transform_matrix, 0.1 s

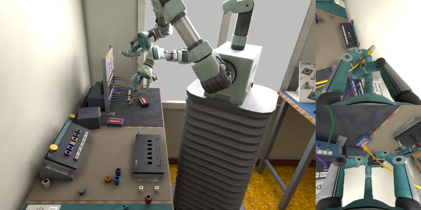R 493 116 173, 8 62 -78, -63 64 45, 28, tips 0 -10 137, 25 14 147, -24 14 147. L 468 232 417, 33 86 -39, 23 33 92, 15, tips 0 -27 100, 10 -5 147, -7 -3 146. Base. Camera -144 1034 697, 42 -77 -48, -87 -50 5
right matrix: -0.776 -0.626 0.079 0.493 -0.452 0.638 0.624 0.116 -0.441 0.448 -0.777 0.173; gripper: 0.028; thumb: 0.000 -0.010 0.137; index: 0.025 0.014 0.147; middle: -0.024 0.014 0.147
left matrix: -0.914 0.229 0.334 0.468 0.396 0.332 0.856 0.232 0.085 0.915 -0.394 0.417; gripper: 0.015; thumb: 0.000 -0.027 0.100; index: 0.010 -0.005 0.147; middle: -0.007 -0.003 0.146
base: 0.000 0.000 0.000

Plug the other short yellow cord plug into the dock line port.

right matrix: -0.776 -0.626 0.079 0.494 -0.452 0.638 0.624 0.116 -0.441 0.448 -0.778 0.173; gripper: 0.022; thumb: 0.000 0.003 0.130; index: 0.024 0.014 0.147
left matrix: -0.914 0.229 0.335 0.468 0.397 0.332 0.856 0.232 0.085 0.915 -0.394 0.417; gripper: 0.017; index: -0.009 -0.003 0.137; middle: 0.012 -0.002 0.136
